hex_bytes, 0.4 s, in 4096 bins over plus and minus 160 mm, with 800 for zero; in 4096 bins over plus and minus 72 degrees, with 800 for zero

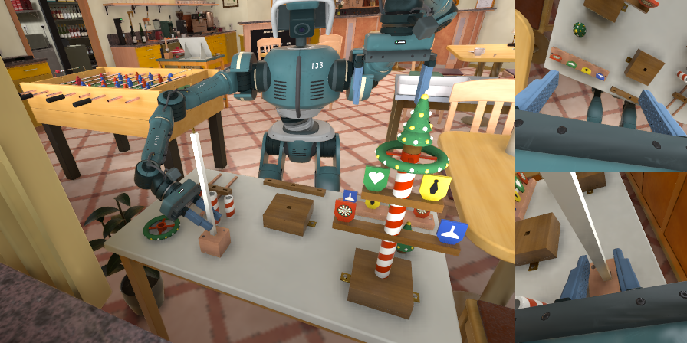R -141 456 559, 80 50 -34, -39 0 -92, 33. L 258 165 573, 0 100 0, -98 0 19, 110. Base. Camera 550, -3 49 87, 100 5 0

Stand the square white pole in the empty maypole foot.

803800805800800800FF9800800800800800800000800800800
